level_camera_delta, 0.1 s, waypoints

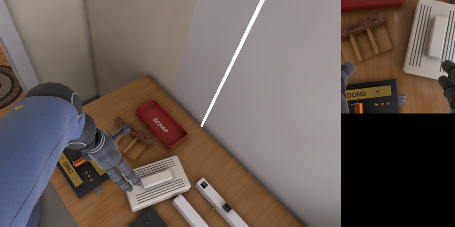R -50 678 305, 29 94 19, 53 1 -85, 151, tips 0 -88 177, 15 86 178, -15 85 178. Base. Camera 784, 13 80 59, 99 -15 0

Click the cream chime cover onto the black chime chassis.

R582497464515515471491t500504500i500495501m500495501 B500501500
